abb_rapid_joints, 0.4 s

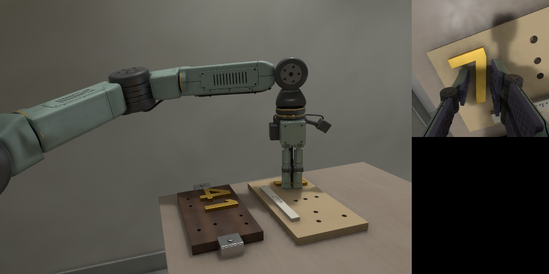R joints -42 101 92 76 79 91 -6, 831 42 34, 0 0 -100, -46 -89 0, 26. Torso joints 561. Camera 452 -486 320, 30 92 -26, 94 -33 -8
MoveAbsJ [-42.3,101.2,92.0,76.0,78.8,90.8,-6.4], vmax, fine, tool0;
g_MoveTo 26.4;
Set_torso [560.8];

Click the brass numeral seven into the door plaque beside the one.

MoveAbsJ [-42.2,101.2,92.0,75.8,78.6,90.8,-6.3], vmax, fine, tool0;
g_MoveTo 0.3;
